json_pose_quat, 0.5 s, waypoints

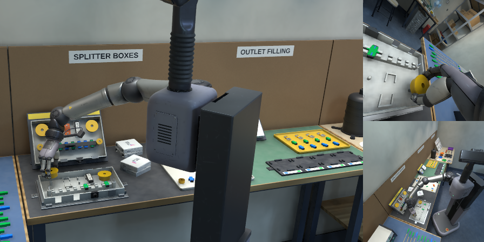R 551 -48 60, -1 0 -100, -19 98 0, 36, tips 12 15 104, 20 64 105, 6 64 105, -8 36 47. Base. Camera -486 1126 857, 40 -85 -36, -89 -44 6
{"arm": {"position": [0.551, -0.048, 0.060], "rotation": [0.006, 0.095, -0.995, -0.002], "gripper": 0.036, "thumb": [0.012, 0.015, 0.104], "index": [0.020, 0.064, 0.105], "middle": [0.006, 0.064, 0.105], "ring": [-0.008, 0.036, 0.047]}, "base": [0.000, 0.000, 0.000]}

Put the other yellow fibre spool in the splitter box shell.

{"arm": {"position": [0.553, -0.047, 0.044], "rotation": [0.000, 0.089, -0.996, -0.001], "gripper": 0.021, "thumb": [0.013, 0.027, 0.102], "index": [0.019, 0.056, 0.104], "middle": [0.005, 0.057, 0.104]}}
